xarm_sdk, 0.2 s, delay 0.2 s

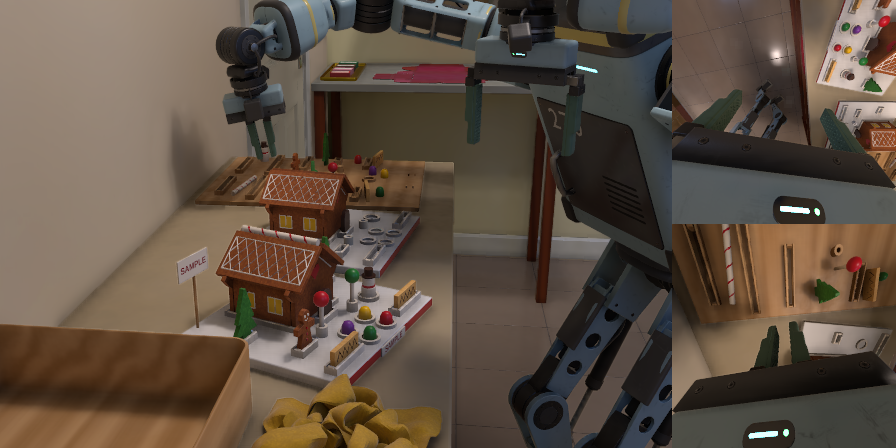R 573 -360 114, -20 -4 -98, -94 28 18, 16. L 401 271 265, 0 0 -100, 64 -77 0, 110. Base. Camera 920 1105 501, -30 -89 -34, -95 32 -1
right.set_servo_cartesian([573.4, -360.2, 114.1, 169.7, -5.3, -105.9])
right.set_gripper_position(124)
left.set_servo_cartesian([401.0, 271.2, 265.2, 179.8, 0.0, 39.7])
left.set_gripper_position(850)
base.move(0.0, 0.0, 0.0)

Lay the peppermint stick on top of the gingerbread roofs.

right.set_servo_cartesian([606.3, -441.3, 83.4, 179.4, -0.3, -125.0])
left.set_servo_cartesian([400.8, 271.4, 264.9, 179.8, 0.0, 39.7])
